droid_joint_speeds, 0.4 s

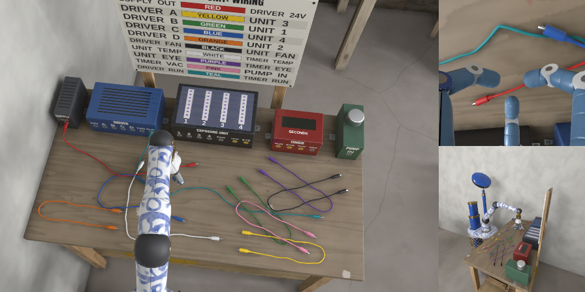R joints 3 32 11 74 -6 75 -44, 583 34 49, -2 -1 -100, 62 79 -2, 31, tips 0 -23 133, 20 12 133, -20 12 133. Torso joints 367. Base. Camera 62 -193 1478, 41 5 -91, 12 -99 0

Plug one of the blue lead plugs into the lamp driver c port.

[-0.66, 0.48, -0.09, -0.76, -0.53, 0.93, 0.21, 0.84, 0.000, 0.004, -0.002, -0.006, -0.004, -0.004, 0.006, -0.004, -0.004, 0.000, 0.000, 0.000, 0.000]
